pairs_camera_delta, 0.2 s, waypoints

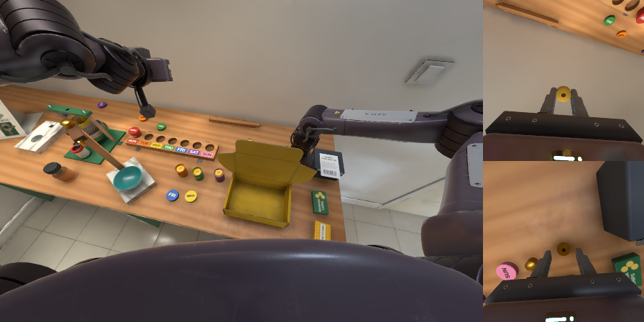R 212 39 706, 0 54 84, 91 35 -22, 48. L -233 -256 468, -2 -45 89, -100 4 0, 27. Base. Camera 656, 0 -54 -84

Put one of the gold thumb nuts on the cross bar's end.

R: position x=+0 y=+10 z=+15 rotation rx=+0.4 ry=+1.4 rz=+2.2 | L: position x=+0 y=+1 z=-1 rotation rx=-0.4 ry=-0.2 rz=-0.2 grip=-27 | base forward=+0 left=+0 turn_left=+0.0
